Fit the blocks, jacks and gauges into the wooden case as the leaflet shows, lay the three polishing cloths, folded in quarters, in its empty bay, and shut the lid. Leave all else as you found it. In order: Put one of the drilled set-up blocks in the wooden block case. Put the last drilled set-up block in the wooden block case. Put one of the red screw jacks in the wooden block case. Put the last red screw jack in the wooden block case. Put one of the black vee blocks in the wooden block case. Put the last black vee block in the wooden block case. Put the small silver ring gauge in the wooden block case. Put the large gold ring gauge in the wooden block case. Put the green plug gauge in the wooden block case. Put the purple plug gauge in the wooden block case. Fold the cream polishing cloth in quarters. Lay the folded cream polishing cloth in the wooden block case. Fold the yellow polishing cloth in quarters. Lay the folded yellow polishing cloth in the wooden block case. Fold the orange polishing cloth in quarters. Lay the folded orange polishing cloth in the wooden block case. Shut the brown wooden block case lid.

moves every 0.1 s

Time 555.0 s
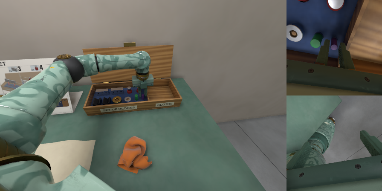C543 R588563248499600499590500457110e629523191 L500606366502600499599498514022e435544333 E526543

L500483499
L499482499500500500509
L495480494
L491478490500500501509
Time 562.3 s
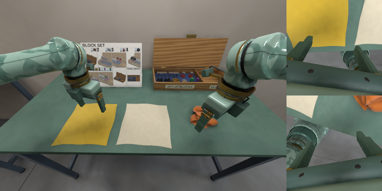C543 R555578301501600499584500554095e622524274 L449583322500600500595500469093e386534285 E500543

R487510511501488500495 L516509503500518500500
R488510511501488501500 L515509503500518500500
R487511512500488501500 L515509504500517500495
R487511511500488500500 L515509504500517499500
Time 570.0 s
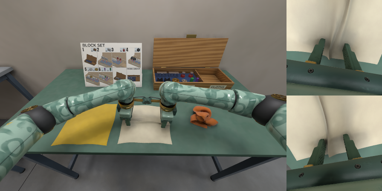C543 R527622327500600500507500600040e593559298 L481620331501600500492500400041e417570298 E500543

R500502500500500500493 L500502499499500500492
hold
hold
R501502500501500500493 L500502499500500500494
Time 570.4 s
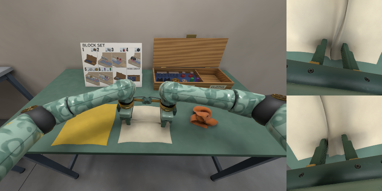C543 R527622327500600500507500600026e592559298 L482620331501600500492500400027e417570298 E500543

hold
hold
hold
R500502500500501500493 L500502499499500501492
hold
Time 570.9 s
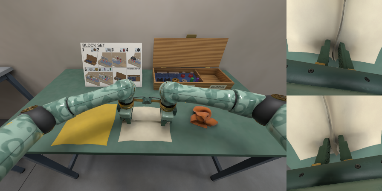C543 R527622327500600500507500600019e593559298 L482620331500600500492500400019e417570298 E500543

R500502500500500500500
hold
R500502500500500500493 L500502499499500500493
hold
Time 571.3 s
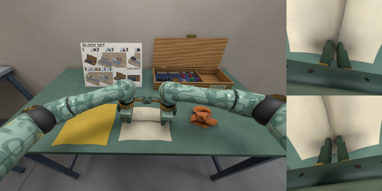C543 R527622327500600500507500600013e593559298 L482620331500600500492500400012e418570298 E500543

hold
L500502499500500500500
R501502500500500500495 L500502499500500500496
hold
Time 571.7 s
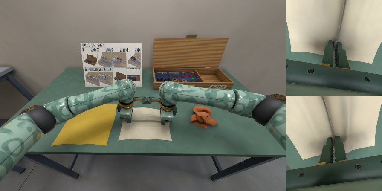C543 R527622327500600500507500600006e593559298 L482620331500600500492500400007e418570298 E500543

hold
hold
R500502499500500500495 L500502499499500500495
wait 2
L500502499500500500500
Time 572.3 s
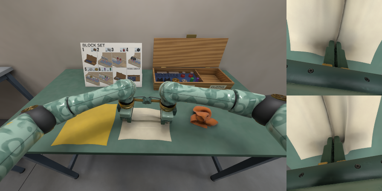C543 R527622327500600500507500600002e593559298 L482620330500600500492500400003e418570298 E500543

hold
hold
R501493499 L500493499
R501485499 L500485499
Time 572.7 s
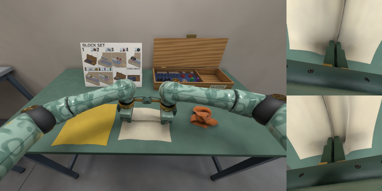C543 R527622327500600500507500600002e593558298 L482619330500600500492500400003e417569298 E500543

R501480500 L500480500
R501479499 L499479500
R501479499 L499479500
R501479500 L500479500
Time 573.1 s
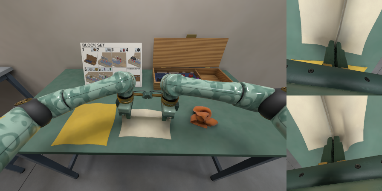C543 R527612327499600500507500600002e594552299 L482610330501600500492500400003e417563300 E500543

R501480499 L500480500500499501500
R500479500 L499479501
R501475504 L499475504e502485504
R501472508 L500471509
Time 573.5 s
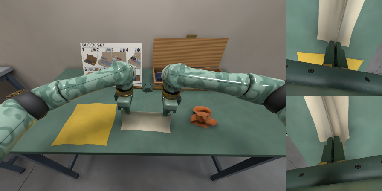C543 R527604327499600500507500600002e594546299 L482602331500600500493500400003e417557302 E500543

R501470510 L500469512
R501469511 L500469512
R501469511 L499469511
R500471510 L499471510
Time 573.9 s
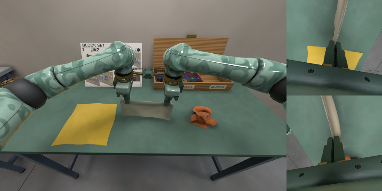C543 R528590333499600500508500600002e592537300 L482587336500600500493500400003e419547304 E500543

R500482506 L500482506
R501493502
hold
hold
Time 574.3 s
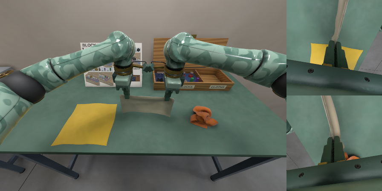C543 R528585334499600500508500600002e591534300 L482583338500600500493500400003e420543304 E500543

hold
hold
L499500500
hold
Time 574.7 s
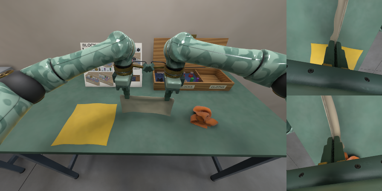C543 R528585334499600500508500600002e591534300 L482583338500600500493500400003e420543304 E500543

hold
hold
hold
hold
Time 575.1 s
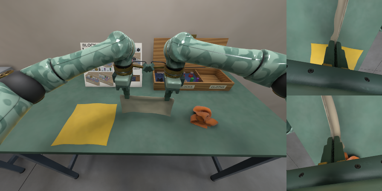C543 R528585334499600500508500600002e591534300 L482583338500600500493500400003e420543304 E500543

hold
hold
hold
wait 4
R501502511 L500501511500500500500
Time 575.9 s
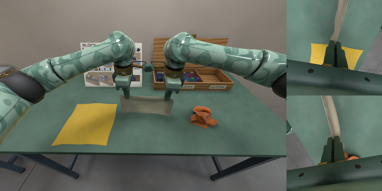C543 R528585334499600500508500600002e591534300 L482583338500600500493500400003e420543304 E500543

R501505523 L500504523
R501506528 L499506528
R500506528 L499506528
R500504527501500499500 L499504527
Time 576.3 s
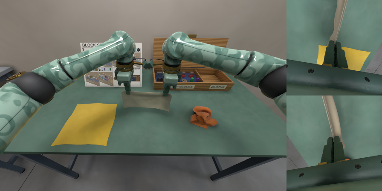C543 R528587345499600499508501600002e586537302 L482585348500600499493499400003e426545306 E500543

R501506524 L499505523
R501511511503499499500 L499511510503501500500e504514499
R501517497506500499500e508516498 L499517497506501500500
R500518489507500500500 L499519489507500500500
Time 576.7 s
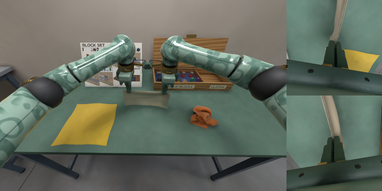C543 R528592350501600503507497600002e584541303 L482589353501600503492503400003e428550305 E500543

R501518487506500500500 L499518487506500500500
R501516485507500499500 L499516485507500500500
R500514484508500499500 L499514483508500499500
R500512482509500499500 L498512482508500499500
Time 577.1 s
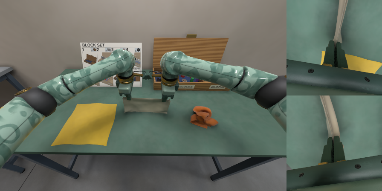C543 R528598344501599514507486599002e590546301 L482596347502599514492515401003e421557303 E500543

R501512482509500499500 L499511482508500500500
R501512482508501499500 L499511483508500500500
R501512482508501499500 L499512483509500500500
R501512482509500499500 L499512482509500499500
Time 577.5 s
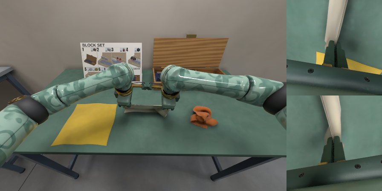C543 R528603337502596526507473596002e594549299 L482601340502596526492527404003e415562300 E500543

R501512482509500499500 L499511482509499499500
R501512483508500499500 L499512483508499500500
R501512484508500499500 L498512484508500500500
R501512485508500499500 L498512485508500500500
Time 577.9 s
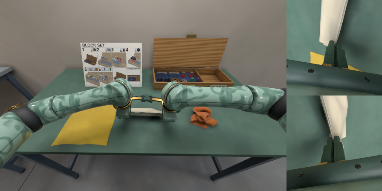C543 R528608330503593537506463593002e597552297 L482605334503593537493537407003e410567296 E500543

R501511485507501500500 L498512485507500500500
R501512485507501499500 L499511485507500500500
R501512485508500499500 L499512485508500500500
R501512484508500499500 L498511485508499500500
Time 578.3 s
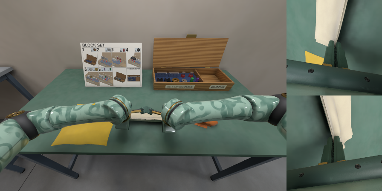C543 R527613323503588548506452587002e597557296 L482611327505588548494548413003e408572293 E500543

R501512484508501499500 L498511484508499500500
R501512484507501499500 L498512484508500500500
R501511486507500499500 L498511486507500500500
R501507491 L499506491
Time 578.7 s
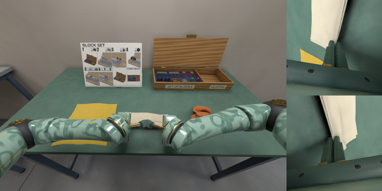C543 R527618317504582557506442582002e596562295 L481616320506582557494558418003e407578289 E500543

L499502496502500501500
hold
R501501499
R501500499501501499510 L498500500500499500510
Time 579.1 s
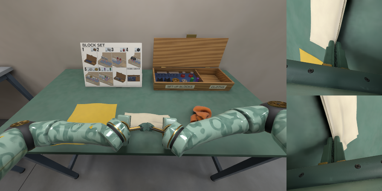C543 R527619316504581558505442581002e596563295 L481616319505581559494559419003e407579289 E500543

R501499498501501499507 L498499500500499501507
R500498498500500500507 L500498499500500501507
R500497498 L501497498
R500496497 L500496497
